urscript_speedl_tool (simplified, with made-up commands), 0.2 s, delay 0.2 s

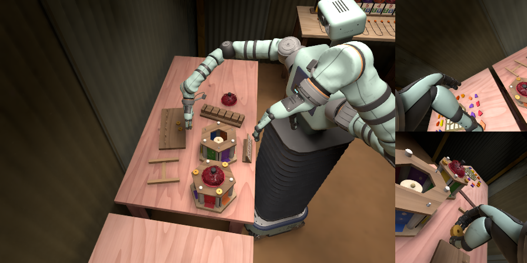R -74 963 880, 0 100 0, -17 0 -99, 20, tips 13 23 104, 20 55 105, 6 55 105. L 173 458 394, 0 100 0, 97 0 24, 81, tips 13 10 103, 18 -89 104, 3 -90 105. Base. Camera 1987, -3 76 66, 100 3 0

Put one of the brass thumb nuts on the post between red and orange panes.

right: speedl(in_tool([0.123, 0.013, -0.051, -0.03, 0.03, -0.70]), a=5)
right: rq_move(239)
right: set_thumb([0.000, 0.000, 0.000])
right: set_index([0.000, 0.000, 0.000])
right: set_middle([0.000, 0.000, 0.000])
left: speedl(in_tool([0.000, 0.000, 0.000, 0.00, 0.00, 0.00]), a=5)
left: rq_move(0)
left: set_thumb([0.000, 0.000, 0.000])
left: set_index([0.000, 0.000, 0.000])
left: set_middle([0.000, 0.000, 0.000])
set_base([0.000, 0.000, 0.00])
